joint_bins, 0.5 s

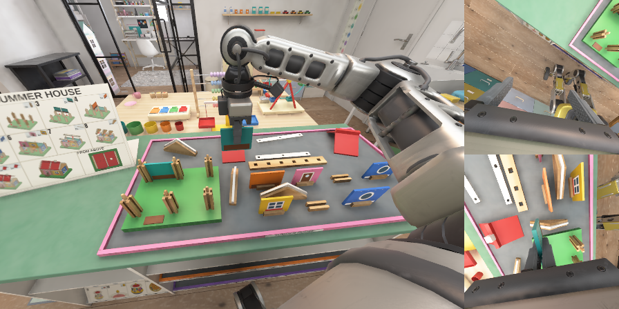R joints 94 47 -79 105 -83 103 -12, 426 -194 188, -1 0 -100, -95 32 0, 5. L joints 20 115 17 125 -47 104 -140, 243 323 318, 0 0 -100, 0 -100 0, 110. Torso joints 359. Base. Head -25 42. Camera 116 -35 439, 67 -32 -67, -42 -91 0

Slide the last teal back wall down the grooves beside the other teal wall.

133 55 118 64 121 121 137 0 128 128 128 128 128 128 128 255 128 128 128 128 128 128
